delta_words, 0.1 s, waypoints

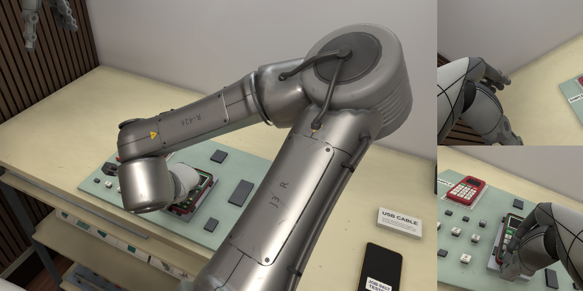R -90 583 503, -17 97 19, 57 -6 82, 0, tips 18 41 122, 19 61 124, 7 47 75, -11 45 66. L -351 305 719, 0 100 0, -32 0 -95, 104, tips 9 10 133, 25 -112 135, 7 -113 135, -11 -113 131. Camera 628, 1 65 76, 100 -2 0

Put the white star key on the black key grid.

R left 2 down 3 away 4 tipaway 0t500503499i501497498m500500500r500499501 L right 0 tipaway 0
